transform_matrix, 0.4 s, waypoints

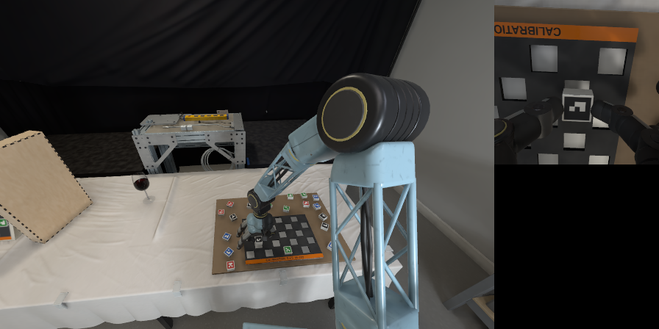R 512 193 815, -1 -1 -100, -16 99 0, 28, tips 0 -26 176, 30 94 176, 0 25 177, -30 95 176. Base. Head 5 35. Camera 28 210 1583, 81 6 -58, 8 -100 0
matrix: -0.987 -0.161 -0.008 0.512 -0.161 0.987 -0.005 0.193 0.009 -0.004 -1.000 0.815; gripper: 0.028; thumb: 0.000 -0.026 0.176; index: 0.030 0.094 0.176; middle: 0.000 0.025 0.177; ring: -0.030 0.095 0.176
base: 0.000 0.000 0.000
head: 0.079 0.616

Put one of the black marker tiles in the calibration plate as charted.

matrix: -0.985 -0.170 -0.009 0.510 -0.170 0.985 0.003 0.193 0.008 0.005 -1.000 0.795; gripper: 0.013; thumb: 0.000 -0.009 0.170; middle: 0.000 -0.001 0.168
